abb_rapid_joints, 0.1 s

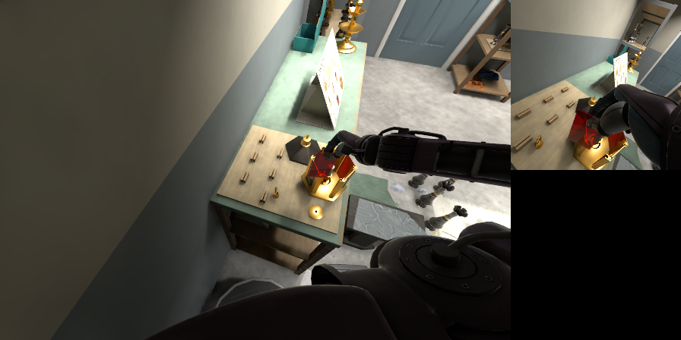R joints 50 99 -77 135 28 -41 102, 387 -320 274, 21 30 -93, 89 -44 6, 0, tips 13 34 104, 20 42 105, 5 42 105, -8 36 47, -18 35 42. Torso joints 809. Base. Head -18 56. Camera 117 -25 718, 53 -17 -83, -31 -95 0
MoveAbsJ [50.2,98.7,-77.2,135.3,27.6,-41.1,102.3], vmax, fine, tool0;
g_MoveTo 0.0;
Set_thumb [12.8,33.7,104.1];
Set_index [20.1,42.3,105.3];
Set_middle [5.3,42.5,104.7];
Set_ring [-8.1,35.8,46.7];
Set_little [-18.4,34.8,42.4];
Set_torso [809.1];
Set_base [0.0,0.0,0.0];
Set_head [-17.9,56.1];

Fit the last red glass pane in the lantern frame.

MoveAbsJ [49.9,101.2,-76.1,131.7,32.9,-42.4,103.2], vmax, fine, tool0;
Set_thumb [18.7,69.8,81.0];
Set_index [13.8,22.5,94.2];
Set_middle [3.4,25.1,92.3];
Set_ring [-8.2,35.9,46.5];
Set_little [-18.2,34.8,42.4];
Set_head [-17.8,56.1];
